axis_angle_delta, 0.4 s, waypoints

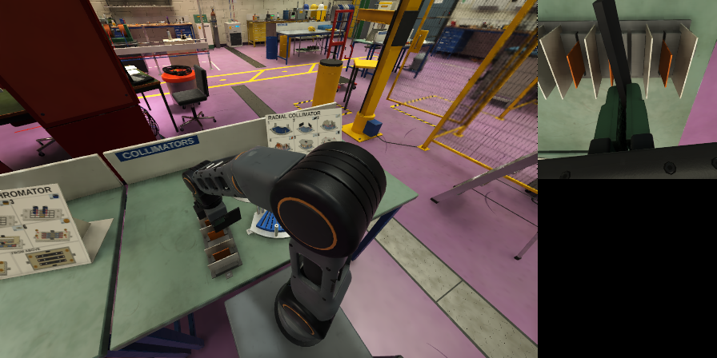R 372 137 172, 0 1 -100, -99 -15 0, 4. Base. Camera 13 130 675, 63 -32 -71, -45 -89 0

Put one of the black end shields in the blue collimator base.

position: 0.6 -14.9 0.3; rotation: -0.02 -0.01 1.00 28.8; gripper: 0.0
base: 0.0 0.0 0.0
